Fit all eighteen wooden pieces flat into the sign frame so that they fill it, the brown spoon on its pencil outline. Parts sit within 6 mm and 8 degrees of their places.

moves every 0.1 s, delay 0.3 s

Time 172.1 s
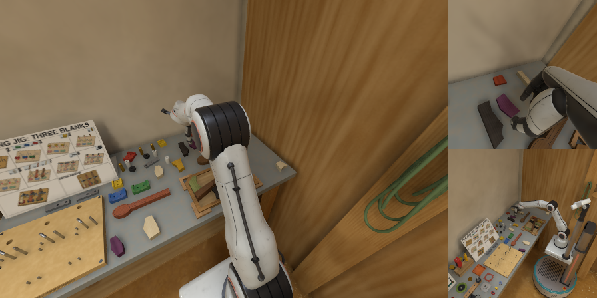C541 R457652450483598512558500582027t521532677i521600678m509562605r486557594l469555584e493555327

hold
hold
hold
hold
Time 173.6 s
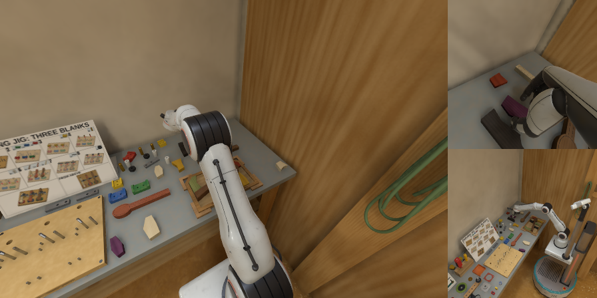C541 R456664453486598515567498574027t521532677i521600678m509562605r486557594l469555584e490560332

R501500500
Rt500506500i500496500
hold
Rt500506500
Rt500505500i500496500
R501500499500500500500
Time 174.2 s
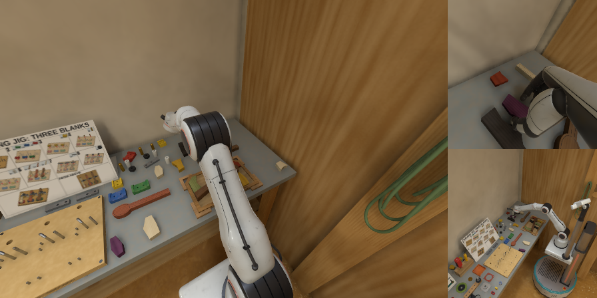C541 R455665453485598515567498574024t521534677i522598678m509561605r486557594l469555584e490561332

Rt500501500i499500500
Rt500504499i500497499m500500499r500500499l501500499
Rt500508498i501493498m500500496r500500496l501501497
Rt500510498i501491498m500500495l501501496
Rt500509498m500500495r500500496l501501496
Rt500510498i501491498m500500495r500500496l501501497
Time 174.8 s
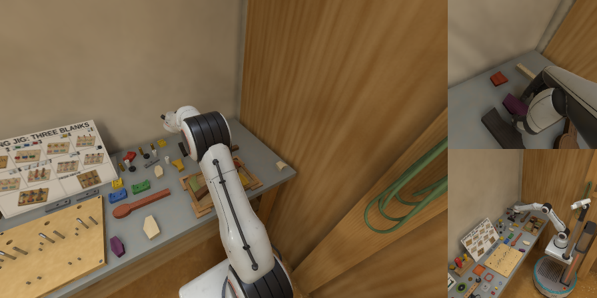C541 R456665453485598515567499574019t522538677i521596678m509561604r486557593l470555584e490561332

Rm500500496r500501496l501501497
Rm500500496r500501496l500501497
Rm500500496r500501496l500501497
Rm500500496r500501496l500501497
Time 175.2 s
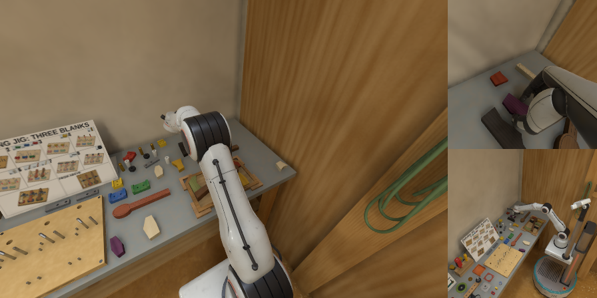C541 R456665453485598515567499574018t522539677i522595678m509562597r486557588l470557579e490561332

R501495500m500501496r500501496l500501497
R501487500
R501477499500499500500t500508498i501492499m500502498r499502498l500501498
R501470497500496500500t500504499i500495499l500500499
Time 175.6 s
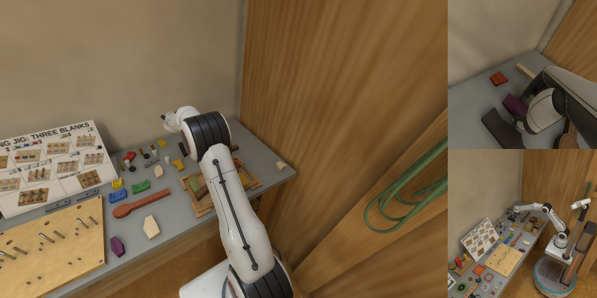C541 R456665453485598515567499574018t522539677i522595678m509562592r486559583l470558574e490560332

R504470491500488500500t500503499i500496499m500500501r499501501l501499501
R509474482500475500500m500499503r500500502l501499503
R511480479500469500500t501505499m500499504r500499503l501499503
R510488480499471501500t501506499i501495499m500500502r500500501
